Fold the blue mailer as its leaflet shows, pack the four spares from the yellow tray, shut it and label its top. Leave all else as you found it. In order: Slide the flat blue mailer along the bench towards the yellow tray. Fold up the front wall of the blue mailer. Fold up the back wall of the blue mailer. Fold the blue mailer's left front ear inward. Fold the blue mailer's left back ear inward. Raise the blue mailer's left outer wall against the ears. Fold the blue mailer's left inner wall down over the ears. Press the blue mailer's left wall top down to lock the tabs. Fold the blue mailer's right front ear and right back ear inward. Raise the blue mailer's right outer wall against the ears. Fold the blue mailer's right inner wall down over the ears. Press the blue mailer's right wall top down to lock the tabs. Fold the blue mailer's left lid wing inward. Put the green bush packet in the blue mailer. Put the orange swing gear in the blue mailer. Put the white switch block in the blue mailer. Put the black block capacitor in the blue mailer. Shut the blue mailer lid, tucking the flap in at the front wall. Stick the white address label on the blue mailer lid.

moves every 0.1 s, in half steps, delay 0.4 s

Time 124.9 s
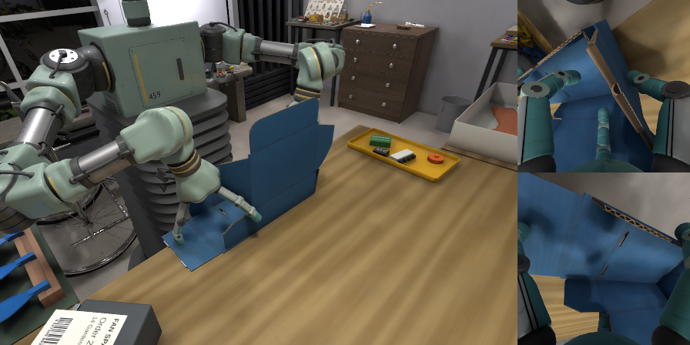C534 R471618379526595517576469556142t500401636i584549636m416549637e391580350 L514608415475594477570534563070t500543647i537478647m463478646e547566494

L556482552458500546500
Rt500504502m501499501 L567484562460500542500
Rt500504503 L579488576464500537500
Ri498500502 L590492585470500531500
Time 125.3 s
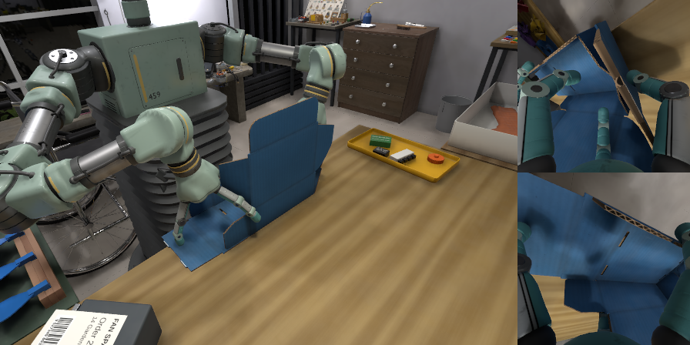C534 R471618379525595517577469557142t500401636i585549636m417549637e391580350 L519605420457582462561558555070t500543647i537478647m463478646e547573507

Rt500504503 L595498591479500523500
Rt500505503i497500502m501499502 L597502590490500511500
L586514580500500500500
Ri496499502m501499502 L572528568506500494500
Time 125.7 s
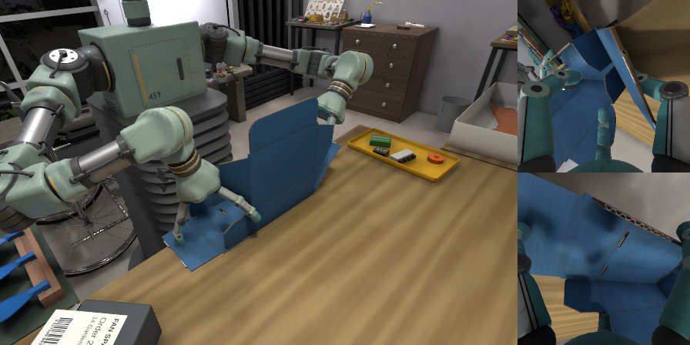C534 R471618379525595517576469557142t500401636i586549636m416549636e391580350 L531603431442562448546578542070t500543647i537478647m463478646e545579526

Ri496499501 L545544545508500490500
Ri496498501 L521556522508500490500
Rt500506503 L503546505
L496528498
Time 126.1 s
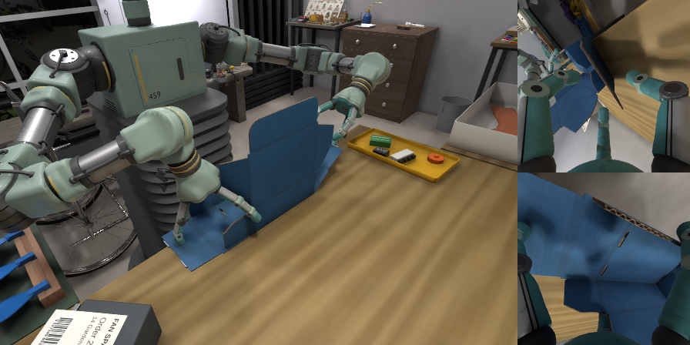C534 R471618379526595518576469557142t500402636i585550637m415549637e391580350 L544605443441560446545580540070t500543647i537478647m463478646e544576535

Rt500506504
Rm503498501 L496502498
Ri499500501
Rt500507504
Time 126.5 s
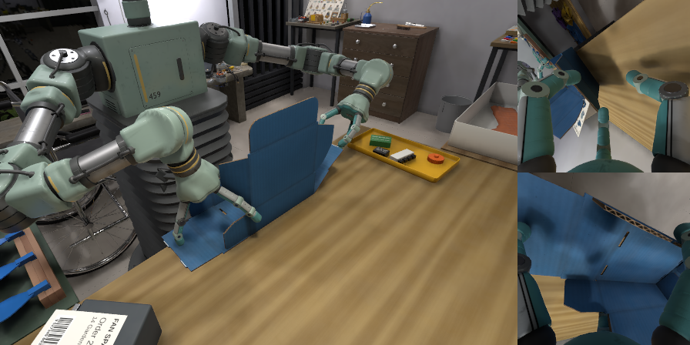C534 R471618379526595517576469557142t500402635i583548637m415549637e391580350 L547613446443564448548577543070t500543647i537478647m463478646e543577536

L493498493503500498500
L472500475507500493500
Rt500507505 L453500456510500489500
L435494439507500493500
Ri499499502 L428484432500500500500
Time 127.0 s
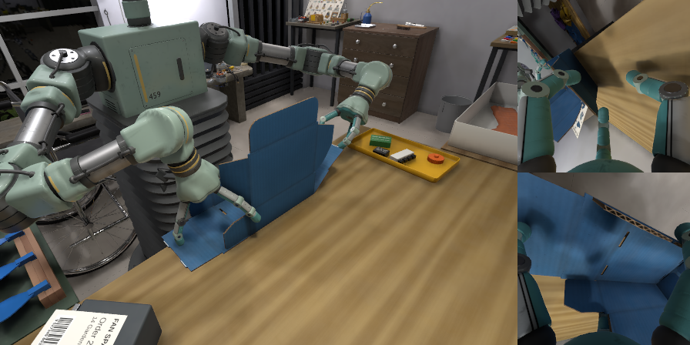C534 R471618379525595517577469557142t500402636i584549636m416549636e391580350 L547614445443565449548576543070t500543647i537478647m463478646e543578536

L424474428490500511500
L422466426481500519500
Rt500507504 L422462426477500524500
L424462428477500524500
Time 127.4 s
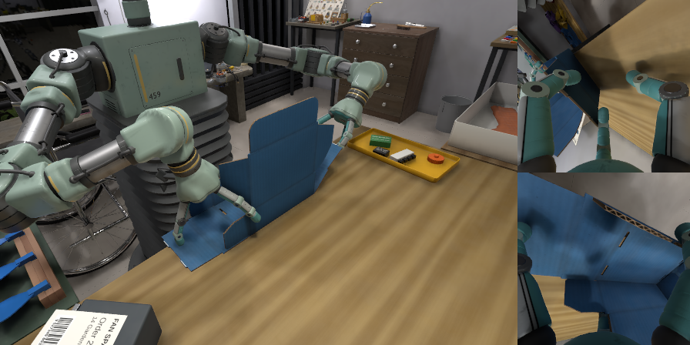C534 R471618379525595517577470557142t500402637i584549636m416549636e391580350 L539613438446568451551573546070t500543647i537478647m463478646e544579531

Rt500508504 L429464433484500520500
Ri497499501 L437470441
Rm501499502 L446476449503500498500
L453484456514500484500i499499500
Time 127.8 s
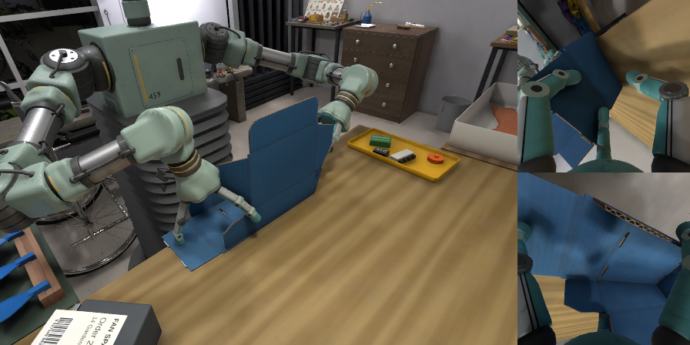C534 R471618379525595517577470557142t500402637i585549637m416548637e391580350 L527608426439557445542582537070t500543647i538479647m463479646e543584525

Ri497500501 L461494465529500467500
Rm502499502 L467502471540500455500i500498501m499499501
L473508477548500446500
Rt500508505 L478514481551500442500
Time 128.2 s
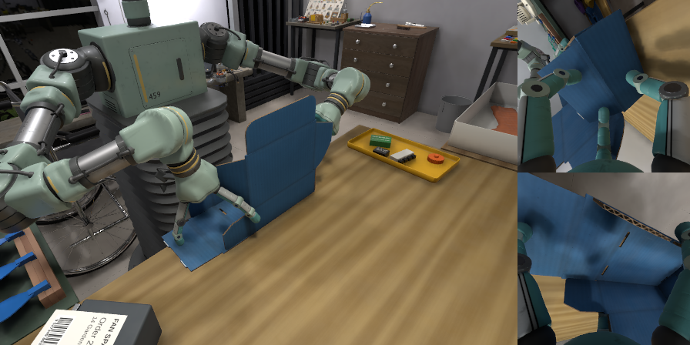C534 R471618379525595517577469557142t500402636i584548637m415549637e391580350 L517604417438556445542583538069t500543647i537480646m463479646e544586518

Rm503498502 L482516483550500445500m499499501
Ri499499502 L486516485544498451500t500500499i500501499
Rt500508505m504498502 L491512489531498466500t500501499m500499500
hold
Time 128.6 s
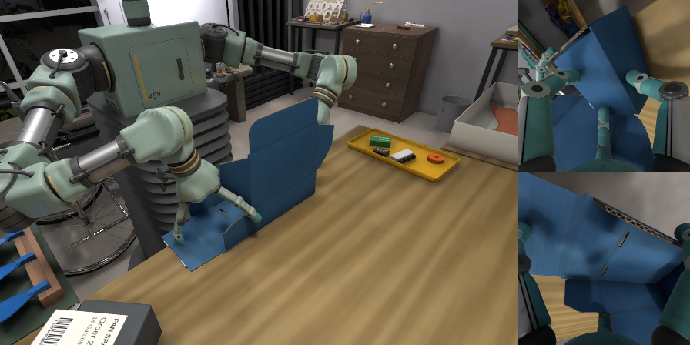C534 R471618379525595517577469557142t500402636i584549637m414549637e391580350 L513606414458583462562556555070t500543647i537478647m463479647e547575506

Rt500508505 L499504498507500493500
L500500500
Rm502498501 Li500500501
Ri497498502 Lt500499501i499501501m501501500
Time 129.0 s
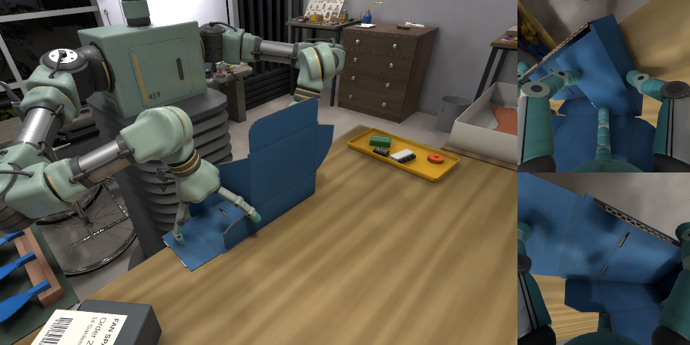C534 R471618379525595517577469557142t500402637i585549637m416549637e391580350 L512608413474593476570536562070t500543646i537479646m463478647e546565493

L499506498504500495500t500491501i492505501m508506500
L502514499506500491500t500489500i490506500m510507500
Ri497498501m501499501 L502520499510500486500t500495500i489507500m510507500
L502524499512500485500t500498499i498501499m501501499
Rt500509505 L501528497514500484500t500499499i500501498m500501498
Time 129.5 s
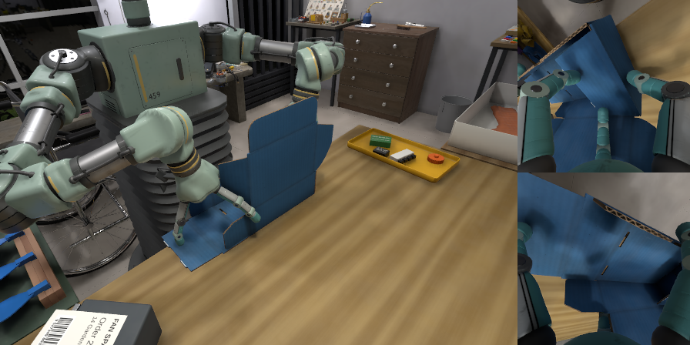C534 R471618379525595517577470557142t500402637i585549637m417548637e391580350 L512608413474594477570534563070t500543646i537478647m463478647e546564492

Rm501499501 L502528499515500486500t500494499i497502498m503502498
Ri499499501 L500528500515500486500
L501528502515500483500
Rm501499501 L501530502515500483500m502502500
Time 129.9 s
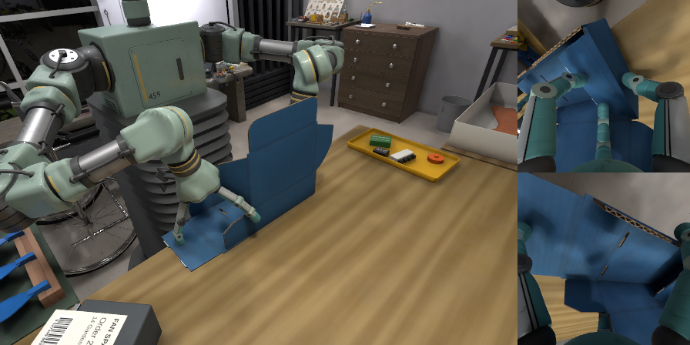C534 R471618379525595517577470557142t500402637i583548637m416548637e391580350 L513611414481596482572526564053t500537646i529483647m472483646e546563489

Ri499499501 L500530500515500483500
L501530502515500483500t500498500i499502500
Rm501499501 L501528502515500483500m501502500
Ri499499502 L501520502513500487500i499502500
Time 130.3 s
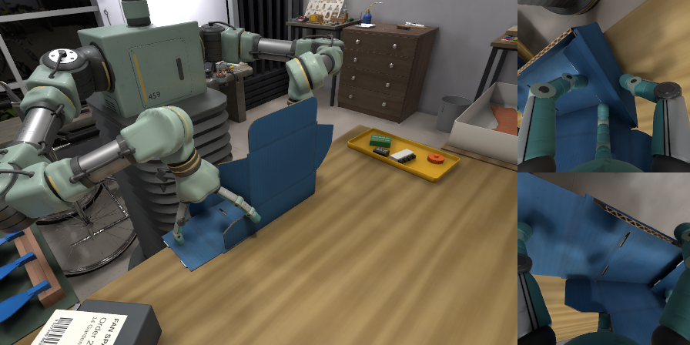C534 R471618379525595517577470557142t500403637i584549637m416549637e391580350 L514615414489599490574515566047t500532646i527484645m474484645e544561484

Lt500499500i499502500m502502500
Lt500499500i498502500
Lt500499500
Lt500499500
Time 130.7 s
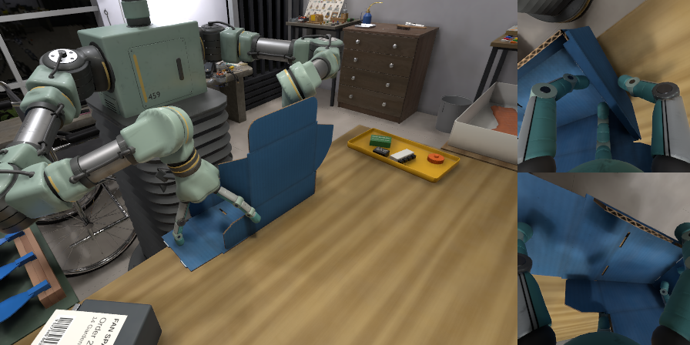C534 R471618379525595517577470557142t500403637i584549636m416549637e391580350 L514620414499600499575502567043t500530646i526484645m475485645e543560479

Ri498498501 Lt500499500m502502500
R499498498500500500500 Lt500499500
Ri498497501 Lt500499500i498502500
R500498500t500507504 Lt500499500
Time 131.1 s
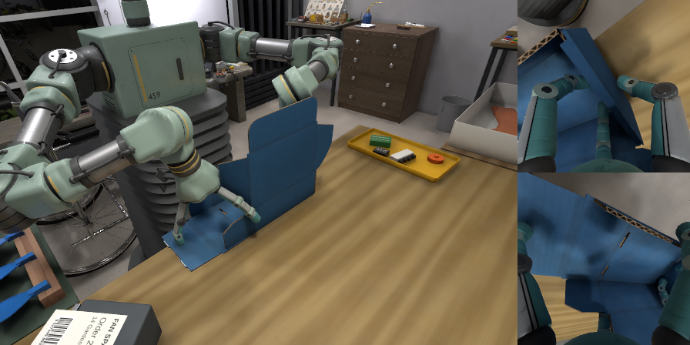C534 R471618379525595517577470557142t500403637i585549637m416549637e391580350 L515621414500600500575500567041t500529646i525485645m476485645e542560478

Rt500497499i498498502 Lt500498500
Rt500495497 Li498502500m501502500
Rt500494497 Lm502502500
R498510504507500493500t500495496m501499501 L499498503t500498500
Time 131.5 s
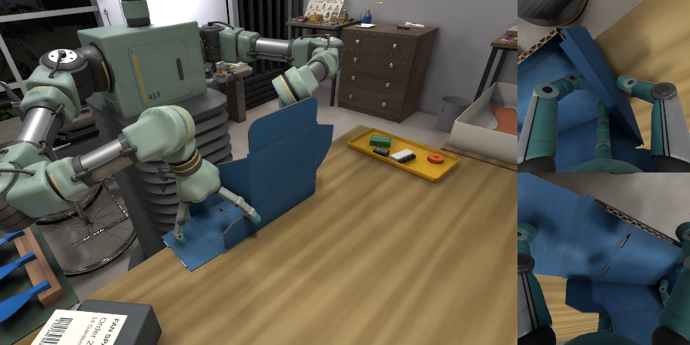C534 R471618378523596516577472557142t500409641i585548636m416549637e393579349 L515621414500600501575500567040t500528646i524486646m477486645e542560478

R498520504511500488500t500496497 L500498504i498502499
R497522502t500497498 L500498507
R496524500509502492500 L500498504i499502500m501502500
R496524500i499500500 L501498502500502500500
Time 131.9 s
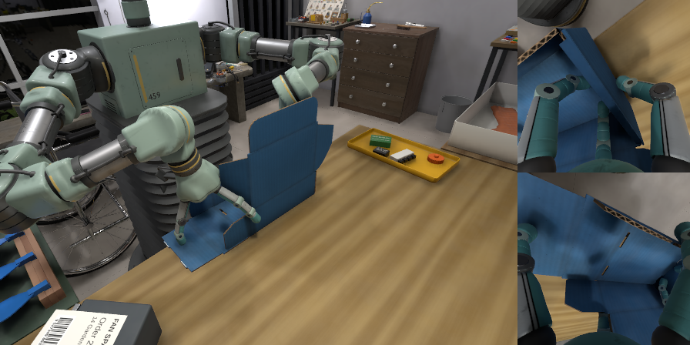C534 R471618379524596517577470557142t500405638i584548637m416548637e392580350 L515621414500600500575500567039t500528646i524486646m477486646e542559478

Ri499501500m501501500 Lt500501500i500502500m500501500
hold
Rt500500501 L500500500
Ri498502500m500501500 L500500500498500501500t500493498i491507497m509507497
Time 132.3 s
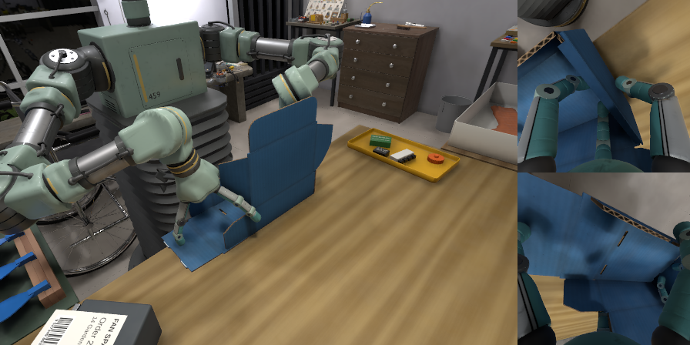C534 R472618379526595518576468557142t500402635i584547637m416547637e391581350 L515620415500600500575500567038t500526646i523485646m477485646e542559479

L501498502497500502500t500481492i477515488m523515488
L502496503495500503500t500471485i465522475m535522475
Rt500499501 Lt500469482i466523472m534523471
Lt500469482i475520478m526520477
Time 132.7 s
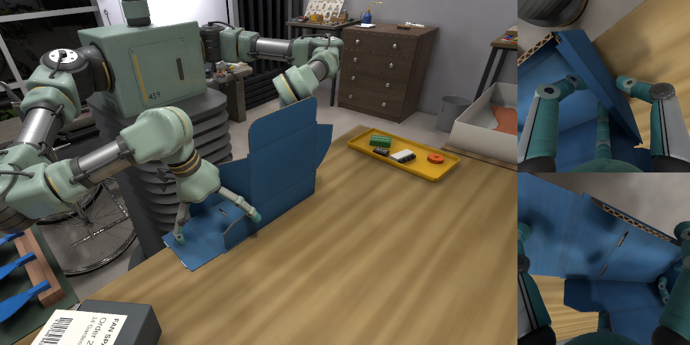C534 R472618379526595517576469557142t500402636i584548637m416548637e391580350 L515620415500600500575500566038t500526646i523485646m477486646e543560479

Rt500501502 L496496498500500500500t500475486i480513485m521513483
Rt500502502
Lt500474485i479513483m522514482
R497498499500500500500t500503502i499502501 L497498499t500472483i477515481m524515480
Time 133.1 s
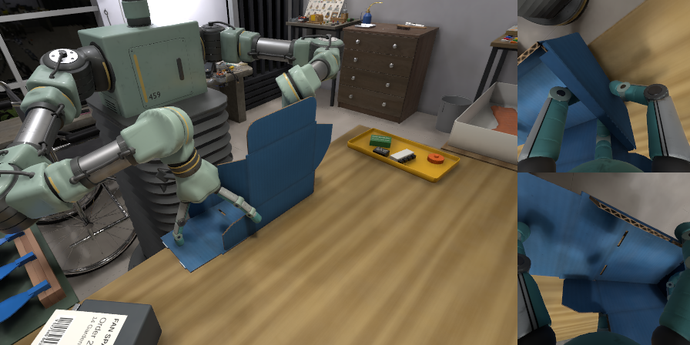C534 R472618379526595517576469557142t500400636i584548636m415549637e391580350 L516621416498600498575503566003t500516642i505496637m495496638e543560481

Rm502501501 Lt500471482i476515480m525515479
Rt500503501 Lm525516477
Rt500501500 Lt500471481
R499498503i497499502 Lt500471480i476516478
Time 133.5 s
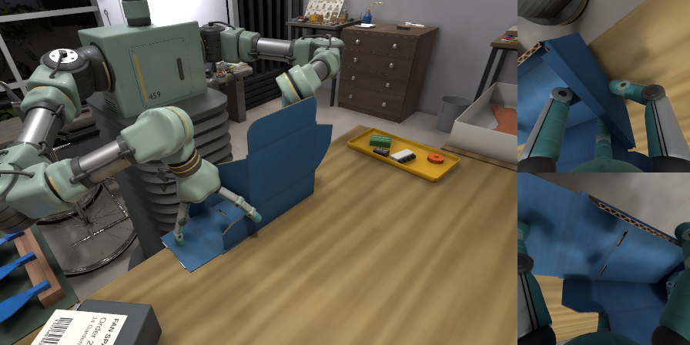C534 R471618379525595517577470557142t500401637i585549636m415549637e392580350 L516621416498600498575503566003t500516644i505496639m495496640e543560481

R499500503502500496500t500501500
R499510503506502491500t500501500 L498496501497500502500
R500518504510502489500 L501494502494500506500
R500520504m501500500 L502494503493500507500
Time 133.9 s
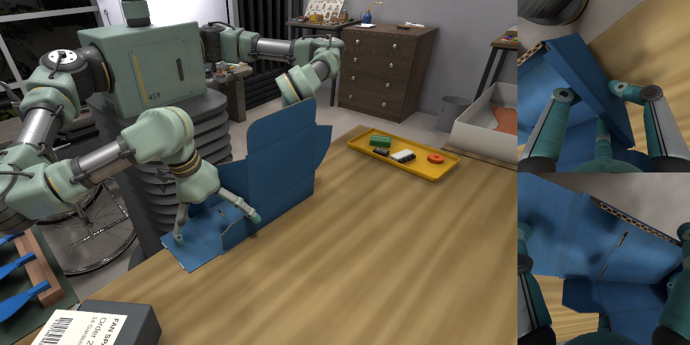C534 R471618379525595517577470557142t500402637i585550636m416549637e392580350 L515621415498600498575502566003t500515645i504495640m495496641e543560481

Ri497499502m501500500 L503494505494500509500
Rt500505504 L505496504495500508500
L506494506494500506500
Rt500505504 Li476517477
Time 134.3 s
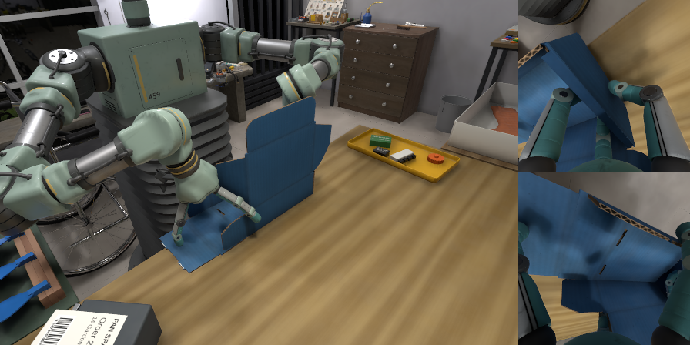C534 R471618379527595518576467556142t500400634i585549637m416548637e390581350 L515620416496600495575506566003t500514645i504495640m495495641e544561483

Rt500506504i496499502m501501500 L505496504
Lm526518475
Rt500506504
hold
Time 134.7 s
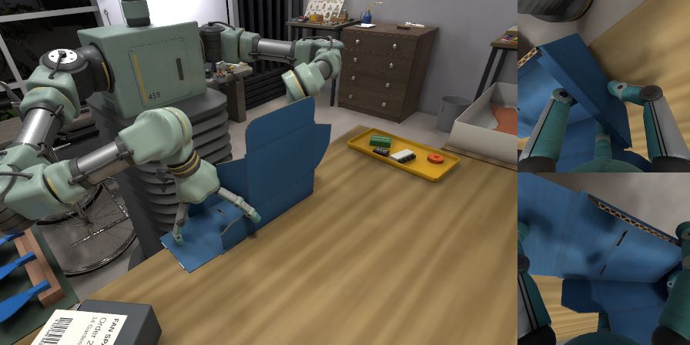C534 R471618379526595518576469556142t500401635i585549637m416548637e391581350 L516620416493599493575510565003t500513644i504494641m495494641e545562485

Rt500507505m500501500 Lt500475483i477517478m525517477
Lt500487493i488509491m513509490
Ri496500502 L502494503t500501500i499500500m501500500
Rt500507505 L502490503t500502500i501500500m499500500
Rt500508505 L502484503t500503500i502500500m498500500
L498460504502498499500t500503500i503500499m498500499
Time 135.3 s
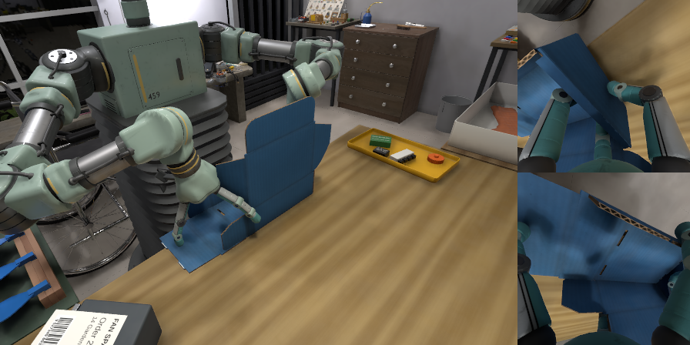C534 R471618379526595518577469556142t500401636i585548637m416549637e391580350 L516620416493599493575510565004t500514644i505494641m495494642e545563486

Ri497500501 L490426504503498498500t500502500
Rt500508504 L495408510m498501499
Rt500508504 L507410519504500495500i501502499m499502499
Rt500509505i498501501 L514438522t500501500i502500500m497500500
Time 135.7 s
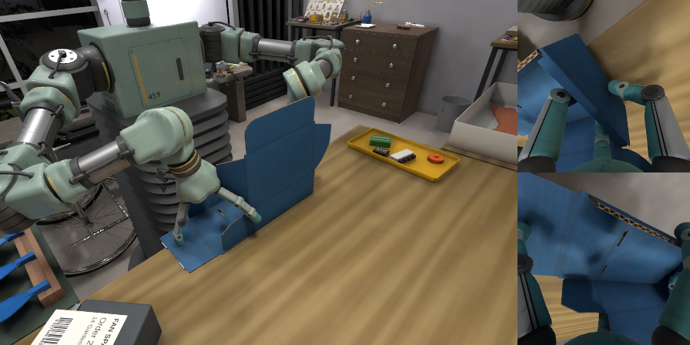C534 R471618379525595518577469556142t500402636i584548637m415549636e391580350 L516617416493599493574510566012t500517645i507490642m492490643e545562486

L512466516i502500501m497500501
Rt500510505 Lt500503501i506498503m495498502
Rt500510506i498500501 Lt500503501i507498504m494498503
Rm501500500 L500498500t500504502i507498504m494498503
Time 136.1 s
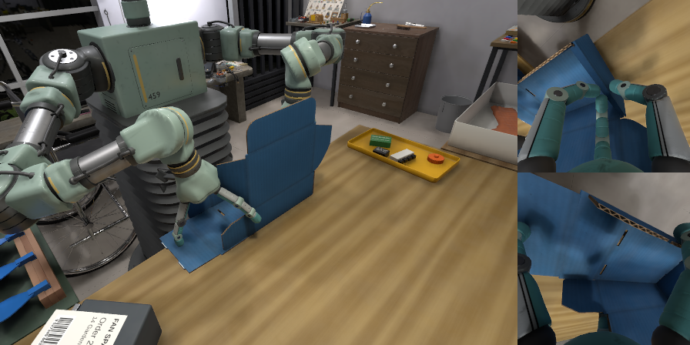C534 R471618379525595517577469556142t500401636i583549637m415549636e391580350 L517604419495600494575508566014t500518644i509491641m489492642e545552487

Rt500511506i499500501 Li506499503m495498503
Lm496499502
Rt500511506
L500498500i501499500
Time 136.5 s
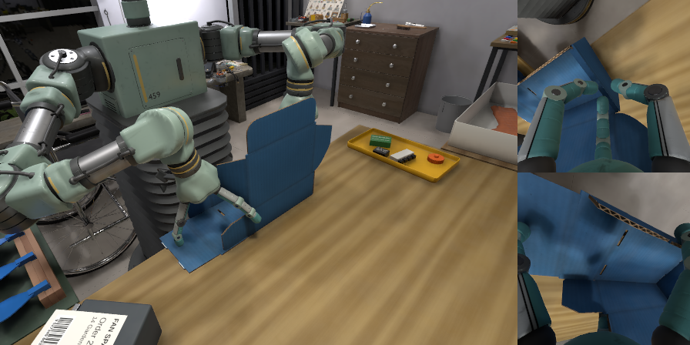C534 R471618379525595517577469556142t500401636i583549637m416549636e391580350 L517603419495600495575507566023t500521646i516490645m484490645e545551487

Ri498499501 L501498502
Rt500512506
Rt500512507m500500501
hold
Ri499499501
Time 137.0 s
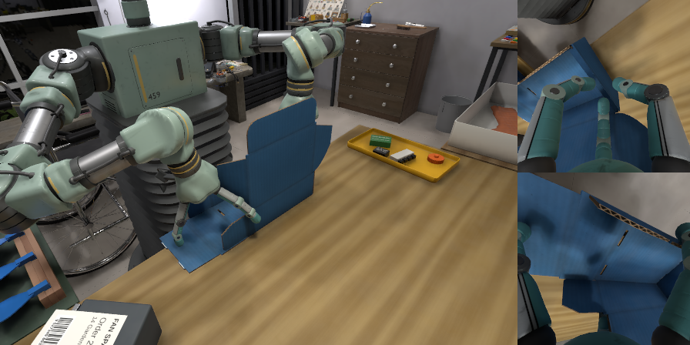C534 R471618379525595517577470556142t500402636i584550637m416549636e391580350 L517603419495600495575507566029t500523647i519489646m481489647e546551487

hold
Rt500512507m501499501 L500500500
Rt500513507 L499506498500498500500
L499512498
L498516497
L498518497
Rm501499500 L498518497
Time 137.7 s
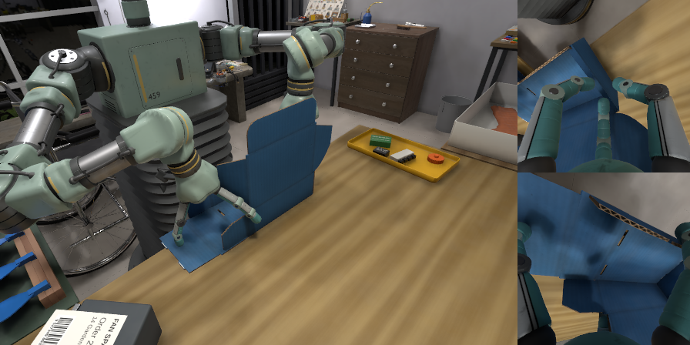C534 R471618379525595517577470556142t500402636i584549637m415549637e391580350 L518604420495600495574507566029t500523647i519488646m480489647e546551488

L498518497503500501500
L499518498i500500501
Rt500514507m501499500 Lm499499501
hold
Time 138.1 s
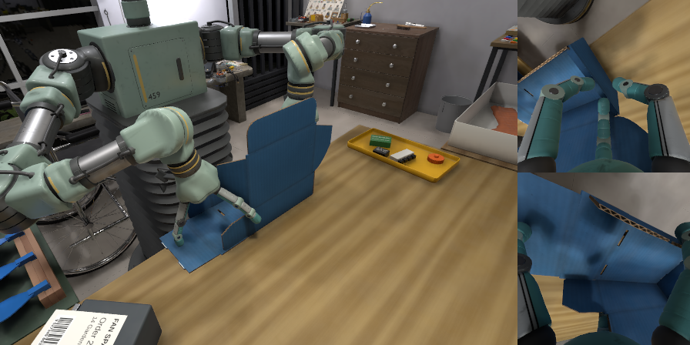C534 R471618379525595517577470556142t500402636i584549636m415549637e391580350 L518606419495600495574507567029t500523647i520489646m481489646e546553487

Li500499502m498498502
Ri499499501
Lt500502500i501498502m497497502
L500504500t500510500i510493502m488492502
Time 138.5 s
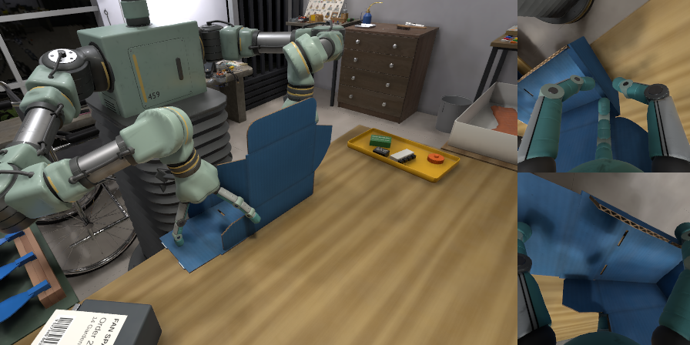C534 R471618379525595517577470556142t500402636i584549637m416548637e392580350 L517606419494600495574508567029t500523647i520489646m481490646e545553487

Rm499500500 L500484500t500517500i519488501m479486501
L486472490502488499500i521486501m476485501
L467470474502470496500i520488500m478487500
L444476457506450494500i504498500m495498500
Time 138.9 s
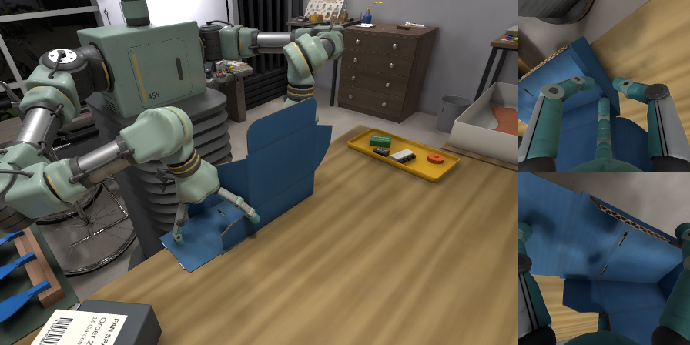C534 R471618379525595517577470556142t500402636i584549637m417548637e392580350 L517606419494600495574508567031t500525647i520489646m481489646e545553487

Rt500514508 L433490446508436495500i497503500m504503500
L430508442508434495500i494504500m508505500
L435528446507438496500
Rt500514507 L451558460505454497500
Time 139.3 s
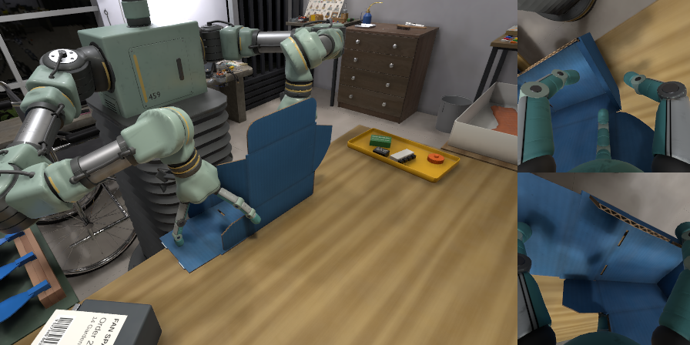C534 R471618379525595517577470556142t500402636i585549636m415548636e391580350 L514602416496600496565506576075t500540647i541476647m457475647e544551482

Rm500501500 L472590478503472498500
L487602491
L497592499500496500500
L498570501
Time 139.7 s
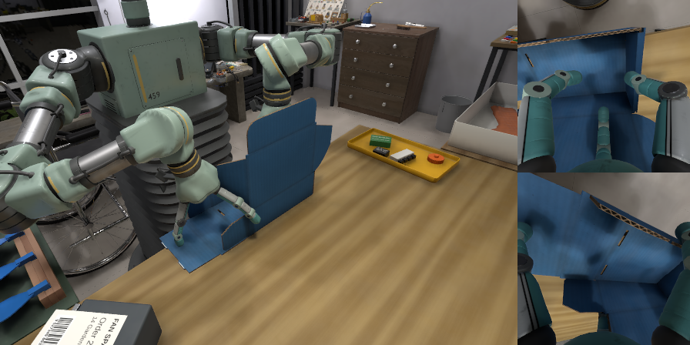C534 R471618378525595517577470556142t500402637i585549636m415548636e392580350 L504606407499600500536500593065t500540647i536479647m465479647e538554468

Ri498498502 L501554502
L500536500
L501524502i499500500
R502520506511500488500
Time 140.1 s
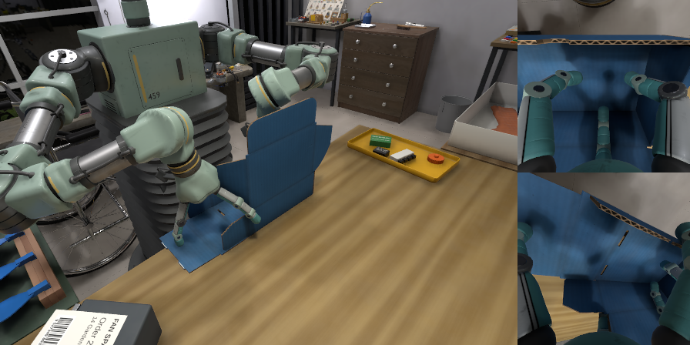C534 R471618378525595517577470556142t500402637i585549636m415549636e392580350 L502621406500600501530499595065t500540647i535480647m465480647e536564467

hold
Ri499499501m501499501
Li498499501
R500518504509500492500t500509503i504502497m496502497 Lm500499501
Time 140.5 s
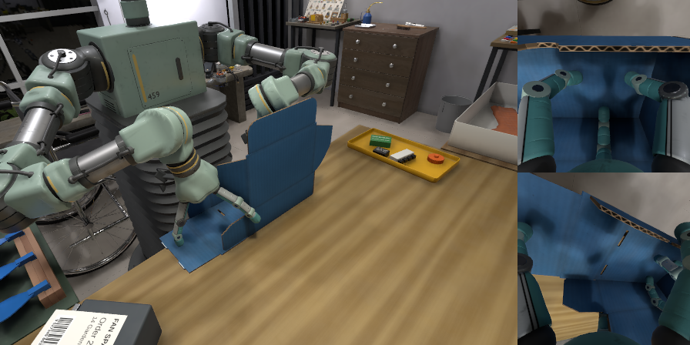C534 R471618379525595517577470557142t500403637i584548637m415549636e391580350 L502623406500600499530501595064t500540646i536480646m465480646e536566467

R498508501501500502500t500502499i510505493m490506493 Lt500497500i495502500m505502500
R495498496493500511500t500499497i511506491m489507491 Lt500492498i489505498m510505498
R488492484491496515500t500496496i507504494m494504495 Lt500488497i484508496m515508496
R477486472488492515500t500492495i502502498m498501498 Li485507497
R469488463490486511500t500492495m499500500 Lt500491499i493504499m507504499
R467494462492484510500t500493496m499500500 Lt500497501i502499502m498499502
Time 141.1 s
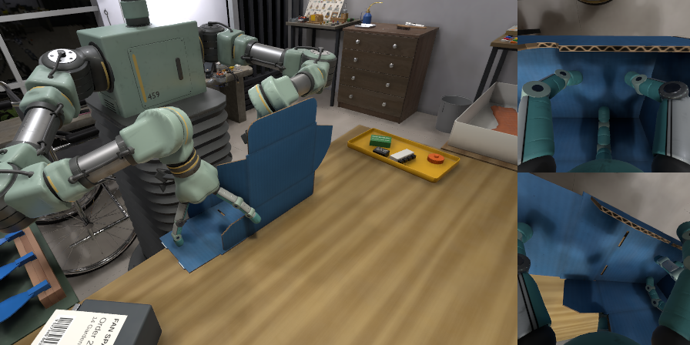C534 R470619378522596515577473557142t500404636i592553632m407554631e393579350 L502623406500600500530500595063t500540646i535481646m466481646e536566467

R475498471m501500500 Lt500499502i506497503m494497503
R486498485498492504500 Lt500500502i508496503m492496503
Rm501500500 Lt500501502i509495503m492495503
Lt500501501m492495502
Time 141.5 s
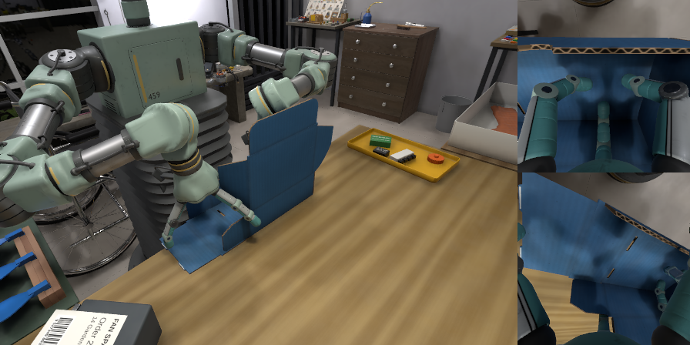C534 R466618373514598511575483563142t500395630i594554630m405555629e392574348 L502623406500600502530498595041t500535644i522487643m478487643e536566466

Lt500502501i508495502m492495502
Ri499499501m500500501 Li508495502m492495502
Ri488493511m512493511
Ri481489514m520488514 Lt500502501
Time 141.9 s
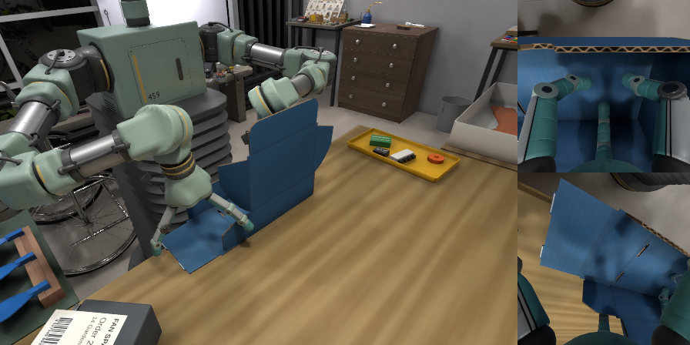C534 R464618371512599510573484566142t500393629i594554630m408554631e391572348 L502623406500600502530498595045t500536645i524486644m476486644e536565466

Ri480488513m520488513
Ri479488511m499500499 Li506496502m494496502
Ri479487509m505496504
Ri479487508m512492506
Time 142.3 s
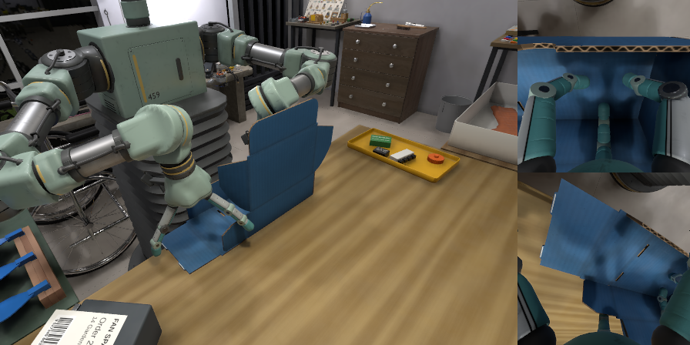C534 R464617371512599510573484566142t500393629i589552635m411552635e391572348 L502623406500600501530499595050t500537645i527485644m473485644e536566466

Ri479486506m516490508
Ri478486505m514492506
Ri478487503
Ri477488502
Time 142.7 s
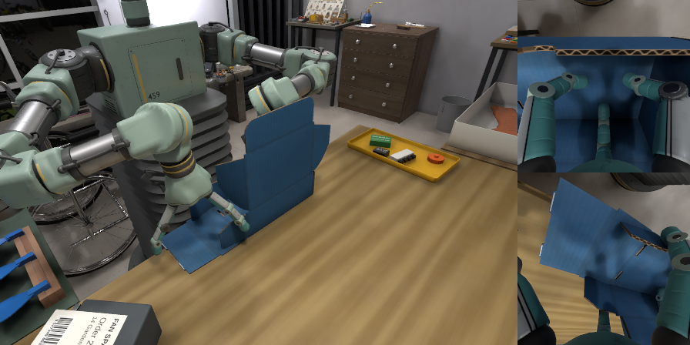C534 R464617372512599510573484566142t500393629i569540646m418548640e391572348 L502623406500600501530499595051t500537645i528484644m472484644e536566466

Ri477490500
Ri480494498 Lm494496502
hold
hold
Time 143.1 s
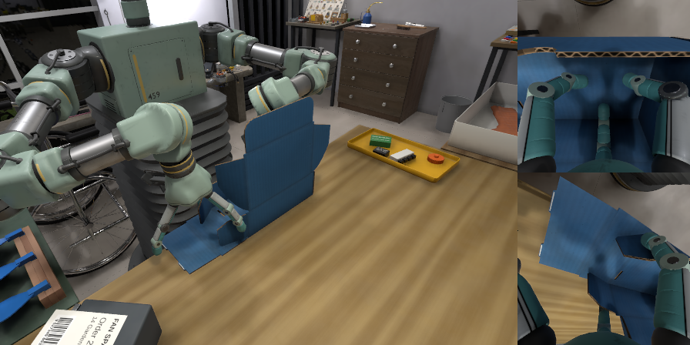C534 R465617371512599510573484566142t500393629i548526651m427543644e391572348 L502623406500600501530499595051t500537645i528484644m472484644e536566467

hold
hold
R515496516499500503500
R534492531498498504500
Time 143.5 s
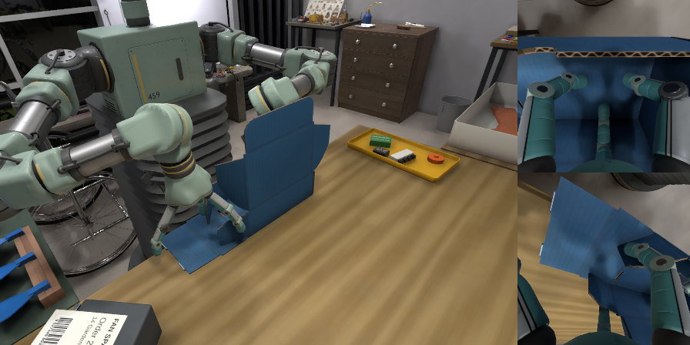C534 R465617371512599510573484566137t500393629i532520650m427543644e391572348 L502623406500600501530499595051t500537645i528484644m472484644e536566467

R552490548
R561490559496498505500
R567492564496496505500
R566494567495494508500i502501500m500512498
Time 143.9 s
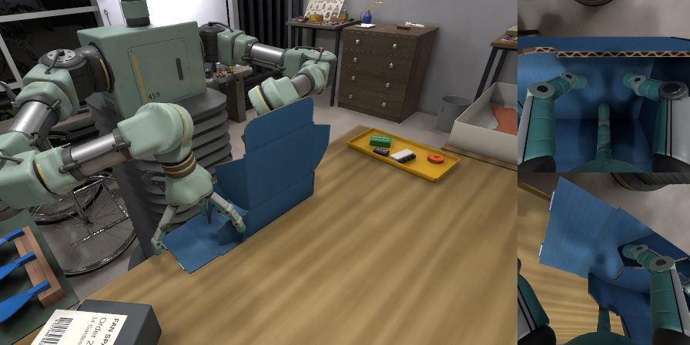C534 R466617373512599510574485566133t500393629i530519650m429538645e393572348 L502623406500600501530499595051t500537645i528484644m472484644e536566467

R560496561500494512500i503500500m498513497
R552496552505492516500i503498500m500514498 Lm498495502
R541494538515490524500i501504500m507512501 Lt500490499i501499501m502497501
R532494525522488527500i501506501m512511503 Lt500485498i496501500m507500500
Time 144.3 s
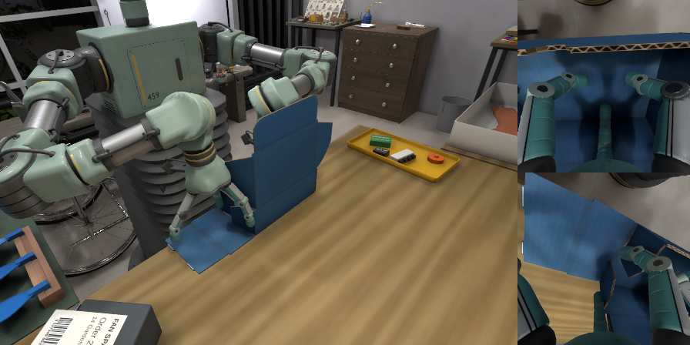C534 R475616380509599508575488565128t500393629i527517649m429527647e406571350 L502623406501600501530498595057t500543646i528485644m470486644e536565467

R520496516521488522500 Lt500480497i489505498m513503498
R510500512514490515500 Lt500485498i492502499m509501499
R505500511m503509500 Lt500492499i498499500m502498500
Ri507504501m495507497 Lt500499501i505496502m495496502
